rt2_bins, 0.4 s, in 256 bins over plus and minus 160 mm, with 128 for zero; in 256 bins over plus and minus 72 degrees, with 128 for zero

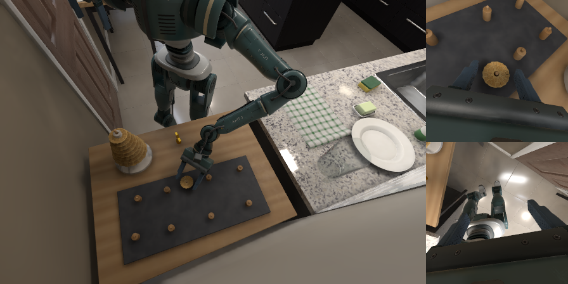R 234 -168 364, 0 0 -100, 0 -100 0, 110. L 483 342 45, 76 -4 -64, -6 -100 -1, 68. Base. Camera 647 490 758, -45 -17 -88, -47 88 7

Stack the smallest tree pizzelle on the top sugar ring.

0 128 128 128 128 128 128 0 128 128 125 128 128 128 149 128 128 128
